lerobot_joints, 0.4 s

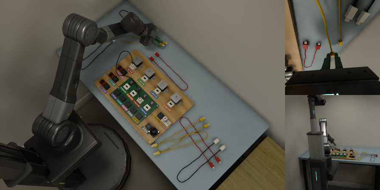R joints -19 62 71 -56 46 -54, 755 65 62, 41 -49 -77, 88 45 19, 13. Torso joints 431. Base. Camera 230 -498 1237, 20 32 -93, 74 -67 -7
{"j1.pos": -19.5, "j2.pos": 62.2, "j3.pos": 70.6, "j4.pos": -55.7, "j5.pos": 46.5, "j6.pos": -54.1, "grip.pos": 12, "t1.pos": 431.5, "forward.pos": 0.0, "left.pos": 0.0, "turn_left.pos": 0.0}

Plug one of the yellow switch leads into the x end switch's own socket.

{"j1.pos": -17.3, "j2.pos": 52.0, "j3.pos": 78.5, "j4.pos": -37.1, "j5.pos": 34.3, "j6.pos": -48.9, "grip.pos": 0, "t1.pos": 431.4, "forward.pos": 0.1, "left.pos": 0.0, "turn_left.pos": 0.0}
